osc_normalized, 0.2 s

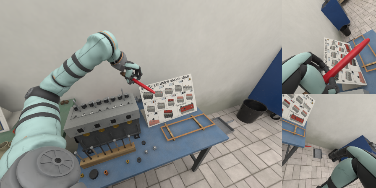R 454 -326 1074, 0 0 -100, 98 21 0, 81, tips 13 -10 103, 18 89 104, 3 90 105. L 452 330 1116, 0 1 -100, -98 20 0, 4, tips 16 -27 90, 15 -49 90, 5 -38 52. Base. Head 35 31. Camera 138 53 1368, 62 49 -61, 57 -82 -8

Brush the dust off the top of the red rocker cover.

[0.003, -0.001, -0.002, 0.000, 0.000, 0.000, -1.00, 0.000, 0.000, 0.000, 0.000, 0.000, 0.000, 0.000, 0.000, 0.000, 0.003, -0.001, -0.001, 0.000, 0.000, 0.000, 1.00, 0.000, 0.000, 0.000, 0.000, 0.000, 0.000, 0.000, 0.000, 0.000, -0.115, 0.253, -0.188, 0.000, 0.000]
